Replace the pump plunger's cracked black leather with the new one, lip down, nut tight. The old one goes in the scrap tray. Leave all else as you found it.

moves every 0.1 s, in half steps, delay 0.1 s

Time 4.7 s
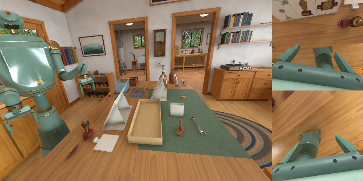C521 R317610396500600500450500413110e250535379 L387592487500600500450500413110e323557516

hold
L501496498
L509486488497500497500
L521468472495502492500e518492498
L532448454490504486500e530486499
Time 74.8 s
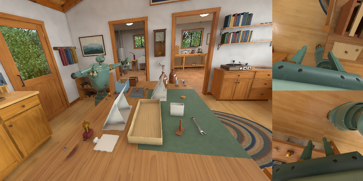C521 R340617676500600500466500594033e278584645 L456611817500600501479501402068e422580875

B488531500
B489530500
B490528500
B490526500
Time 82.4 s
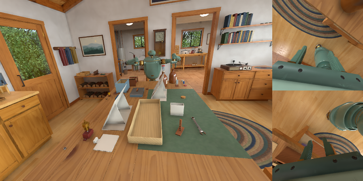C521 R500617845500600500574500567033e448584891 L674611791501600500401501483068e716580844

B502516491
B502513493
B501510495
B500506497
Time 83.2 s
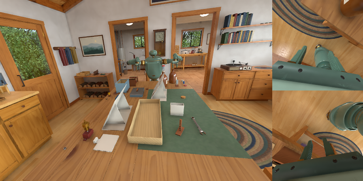C521 R504617846500600500576500566033e454584893 L677611787501600500401501485068e720580840

hold
hold
hold
B500501499
B500504498
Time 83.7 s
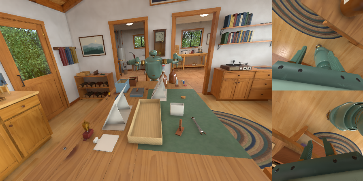C521 R504617846500600500576500565033e454584893 L677611787501600500401501485068e720580839

B499506497
B498508496
B498511494
B499514492
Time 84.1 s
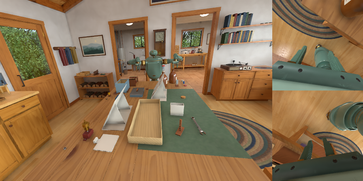C521 R506617847500600500576500565033e457584895 L679611786501600500401501486068e723580838

B498517491
B497519490
B497521489
B497524487
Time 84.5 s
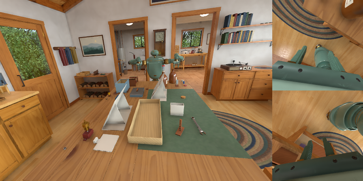C521 R513617849500600500578500562033e465584899 L683611783501600500401501489068e729580833

B497527486
B497529485
B497531483
B496533482
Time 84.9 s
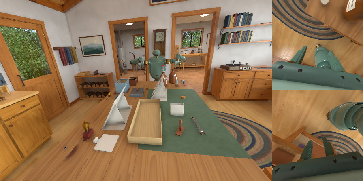C521 R522617852500600500581500559033e478584904 L690611779501600500400501494068e738580826

B496535481
B496538480
B495540479
B495542478
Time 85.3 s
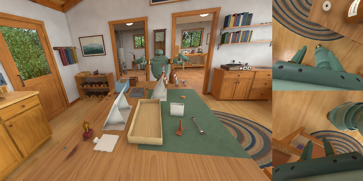C521 R535617855500600500584500554033e494584910 L698611772501600500400501500068e749580816

B495544477
B495545476
B495547475
B494549474
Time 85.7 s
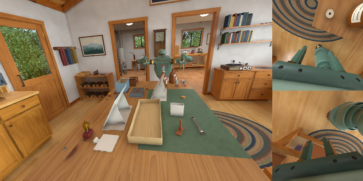C521 R551617859500600500588500547033e515584916 L707611763501600500400501507068e762580803

B494550473
B495552472
B495553472
B494554471
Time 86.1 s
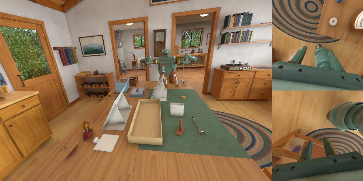C521 R569617861500600500592500540033e539584921 L717611753501600500401501516068e775580788

B494555470
B494557470
B493558470
B493558469
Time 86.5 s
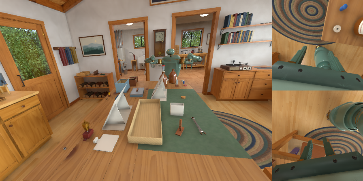C521 R590617861500600500595500531033e565584925 L727611740501600500403501525068e789580769

B494559468
B494560468
B494560468
B495561466
